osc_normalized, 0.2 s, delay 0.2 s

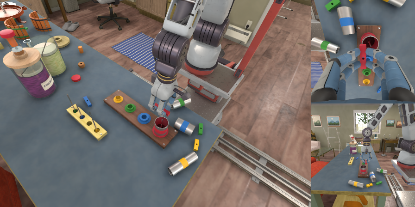R 698 56 131, 0 0 -100, 100 4 0, 11, tips 19 -13 146, 18 14 146, -18 13 146, -18 -13 146. Camera 1034 262 623, -52 -37 -77, -64 77 6

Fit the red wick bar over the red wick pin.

[0.020, 0.025, -0.010, 0.006, -0.002, -0.010, 1.00, 0.000, 0.000, 0.000, 0.000, 0.000, 0.000, 0.000, 0.000, 0.000, 0.000, 0.000, 0.000]
